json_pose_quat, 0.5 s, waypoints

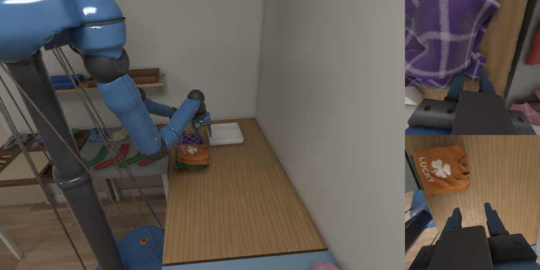R 488 -13 262, 19 6 -98, 88 -46 14, 50. L 545 404 17, 24 14 -96, -69 72 -7, 33. Camera -33 -896 895, 43 74 -53, 85 -52 -5
{"right": {"position": [0.488, -0.013, 0.262], "rotation": [0.023, 0.848, 0.521, 0.097], "gripper": 0.050}, "left": {"position": [0.545, 0.404, 0.017], "rotation": [0.142, -0.375, 0.916, 0.020], "gripper": 0.033}}

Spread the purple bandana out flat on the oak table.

{"right": {"position": [0.489, -0.013, 0.262]}, "left": {"position": [0.545, 0.403, 0.014], "rotation": [0.141, -0.375, 0.916, 0.020], "gripper": 0.026}}
